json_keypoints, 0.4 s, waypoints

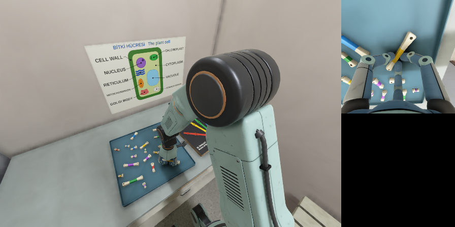R 347 -5 18, 0 0 -100, -77 64 -1, 13, tips 0 -17 145, 12 7 144, -12 7 144. Base. Camera 53 165 646, 65 -41 -64, -53 -85 0
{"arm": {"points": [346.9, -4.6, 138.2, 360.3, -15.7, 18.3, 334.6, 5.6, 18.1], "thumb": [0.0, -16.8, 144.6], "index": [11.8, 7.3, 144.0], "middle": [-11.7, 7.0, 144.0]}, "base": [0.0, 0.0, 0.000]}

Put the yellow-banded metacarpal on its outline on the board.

{"arm": {"points": [346.7, -4.5, 146.0, 355.0, -11.4, 26.0, 339.6, 1.4, 25.9], "thumb": [0.0, -11.6, 143.5], "index": [6.5, 4.2, 142.6], "middle": [-5.9, 3.2, 142.6]}}
